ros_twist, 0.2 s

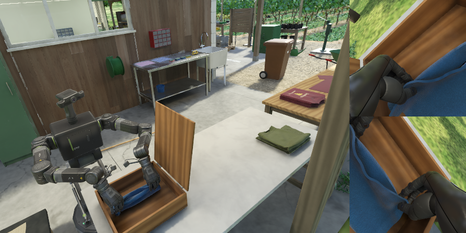R 688 7 77, -7 -2 -100, 93 36 -7, 3, tips 21 35 125, 29 54 126, 6 51 127, -13 48 122, -28 49 109. L 685 207 75, -8 1 -100, -100 7 8, 5, tips 18 -33 125, 21 -54 127, 1 -51 127, -13 -47 122, -28 -49 109. Base. Camera 1502 -128 982, -73 49 -47, 59 80 -9

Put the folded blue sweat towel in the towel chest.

right_twist: {linear: {x: 0.031, y: -0.002, z: -0.056}, angular: {x: 0.01, y: -0.07, z: 0.00}}
right_gripper: {position: 0.000}
right_thumb: {thumb_x: 0.000, thumb_y: 0.000, thumb_z: 0.000}
right_index: {index_x: 0.000, index_y: 0.000, index_z: 0.000}
right_middle: {middle_x: 0.000, middle_y: 0.000, middle_z: 0.000}
right_ring: {ring_x: 0.000, ring_y: 0.000, ring_z: 0.000}
right_little: {little_x: 0.000, little_y: 0.000, little_z: 0.000}
left_twist: {linear: {x: 0.033, y: 0.005, z: -0.054}, angular: {x: 0.02, y: -0.11, z: 0.00}}
left_gripper: {position: 0.001}
left_thumb: {thumb_x: 0.000, thumb_y: 0.000, thumb_z: 0.000}
left_index: {index_x: 0.000, index_y: 0.000, index_z: 0.000}
left_middle: {middle_x: 0.000, middle_y: 0.000, middle_z: 0.000}
left_ring: {ring_x: 0.000, ring_y: 0.000, ring_z: 0.000}
left_little: {little_x: 0.000, little_y: 0.000, little_z: 0.000}
cmd_vel: {linear: {x: 0.000, y: 0.000}, angular: {z: 0.00}}
